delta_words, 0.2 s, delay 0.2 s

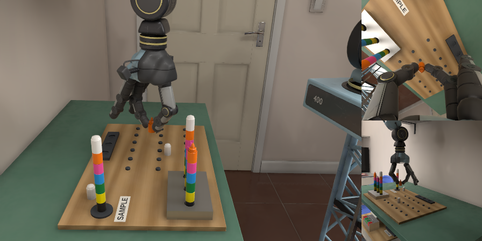R -62 294 692, -3 100 2, -78 -3 62, 13, tips 0 -19 175, 30 102 174, 0 17 178, -30 96 175. Camera 425, 1 39 92, 100 -3 0

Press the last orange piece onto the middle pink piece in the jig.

R right 32 up 33 near 87 tipaway 0 close 13t500507497i500505496m500489496r500499501
